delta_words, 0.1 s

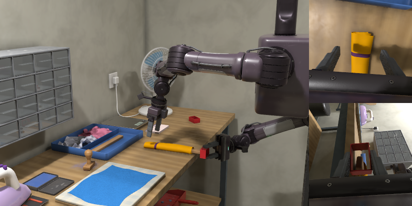R 215 570 1428, -83 0 -55, 0 -100 0, 38. L -9 505 1518, -18 98 8, 40 0 92, 81. Base. Camera 1405, 0 24 97, 100 1 0

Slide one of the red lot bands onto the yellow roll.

R left 10 down 1 away 4 close 3 L right 5 down 35 tipnear 1 tipright 1 close 5 B500500500
